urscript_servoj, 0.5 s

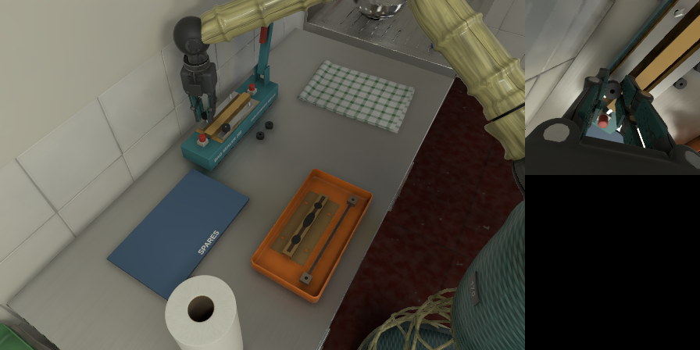R joints 125 40 40 80 -58 -73 -72, 861 -379 104, -1 0 -100, -100 -10 1, 21. Torso joints 607. Base. Camera 520 365 832, 15 -60 -78, -97 -23 -1
servoj([2.1881, 0.6910, 0.7006, 1.3979, -1.0060, -1.2680, -1.2603])
rq_move(207)
set_torso([0.607])
set_base([0.000, 0.000, 0.0000])

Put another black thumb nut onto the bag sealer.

servoj([2.1846, 0.6916, 0.6984, 1.3979, -1.0073, -1.2623, -1.2614])
rq_move(220)
set_base([0.000, 0.000, 0.0002])
